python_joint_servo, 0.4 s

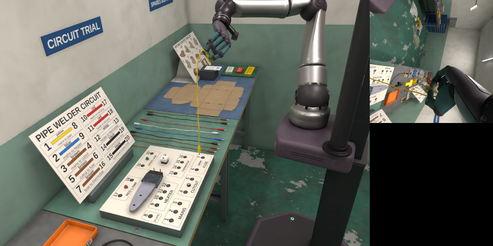R joints 71 39 109 98 22 70 -139, 386 204 1273, 41 71 -58, -87 50 0, 0, tips 18 35 107, 19 54 109, 7 45 64, -10 43 57, -22 42 52. Torso joints 684. Base. Camera -59 1083 1591, 46 -73 -50, -86 -50 -7
arm.servo_j([1.248, 0.677, 1.904, 1.710, 0.381, 1.222, -2.432])
arm.gripper.move(0.000)
arm.move_thumb(0.018, 0.035, 0.107)
arm.move_index(0.019, 0.054, 0.109)
arm.move_middle(0.007, 0.045, 0.064)
arm.move_ring(-0.010, 0.043, 0.057)
arm.move_little(-0.022, 0.042, 0.052)
torso.move(0.684)
base.move(0.000, 0.000, 0.000)

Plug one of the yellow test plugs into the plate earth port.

arm.servo_j([1.008, 0.534, 1.857, 1.721, 0.476, 0.996, -2.383])
arm.move_thumb(0.019, 0.041, 0.104)
arm.move_index(0.020, 0.048, 0.105)
arm.move_middle(0.007, 0.045, 0.063)
arm.move_ring(-0.010, 0.043, 0.056)
